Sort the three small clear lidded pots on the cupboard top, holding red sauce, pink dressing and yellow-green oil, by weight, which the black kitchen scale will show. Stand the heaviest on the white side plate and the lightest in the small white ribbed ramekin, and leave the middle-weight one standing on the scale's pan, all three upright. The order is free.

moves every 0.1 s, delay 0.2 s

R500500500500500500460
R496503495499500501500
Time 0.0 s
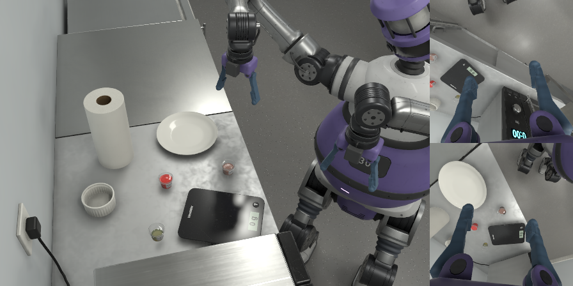C547 R520704489500600500585500447100e522664568 L580700411500600500585500447100e658658400

R491506487498501502500
R485510477496502503500
R480515469495503504500
R476517464494503505500
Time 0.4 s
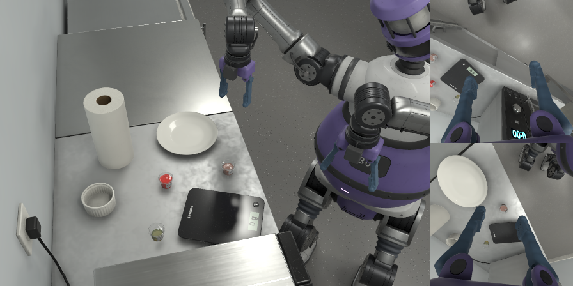C547 R516707484497600497584501445060e521662565 L580700411500600500585500447100e658658400

R473518461493503505500
R472519459492503505500
R473519459492503506500
R473519460492504506500
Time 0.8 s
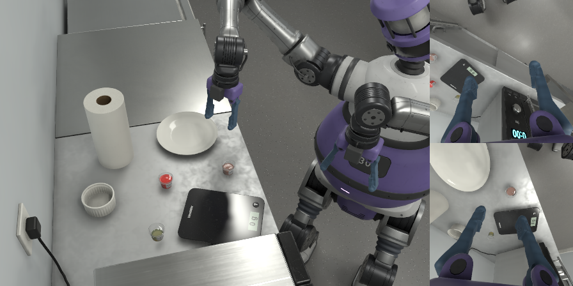C547 R504715467490599488581501441060e518659553 L580700411500600500585500447100e658658400

R473519460492504506500
R472519459492503506500
R472518459492503506500
R473518460493503505500
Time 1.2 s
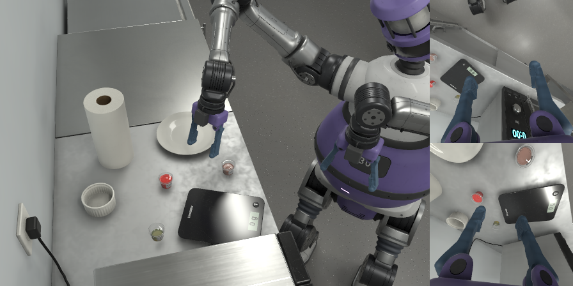C547 R492723449481596479578502437060e515658539 L580700411500600500585500447100e658658400

R473518460493503505500e491511467
R473518459492504506500e491514468
R472519459492504506500e490518469
R473518460493503505500e491520468
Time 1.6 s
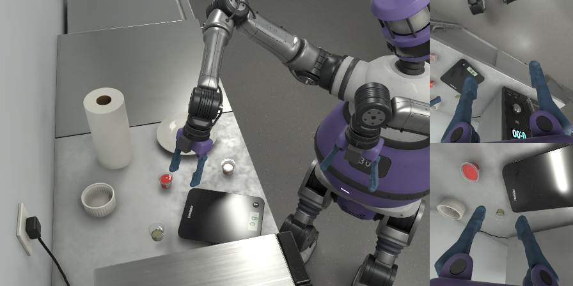C547 R480731432472592471574501433060e511661524 L580700411500600500585500447100e658658400

R472519460494502504500e495520465
R476516466496501503500
R484511475498501502500
R491505485
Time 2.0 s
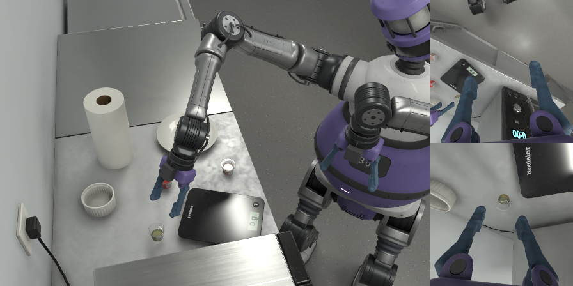C547 R468740415466588465572500431060e509670508 L580700411500600500585500447100e658658400

R496502493
R498500498
R499500500
hold
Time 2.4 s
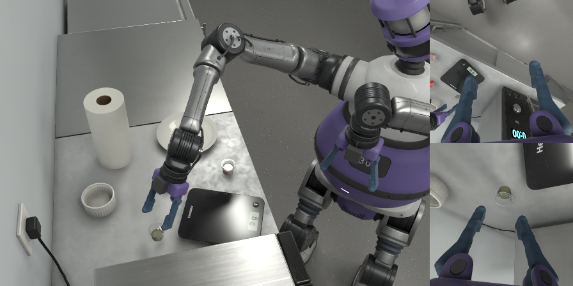C547 R466741411465587465572500430060e509672504 L580700411500600500585500447100e658658400

hold
R498510498
R496519496
R496522495
R496519496
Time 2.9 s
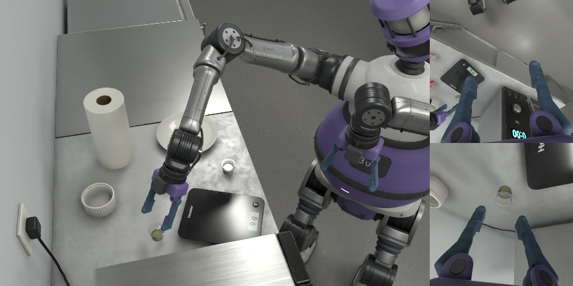C547 R465744410465587465572500430060e508674502 L580699411500600500585500447100e658658400

R497514498
R498509499
R499504499
R500502499
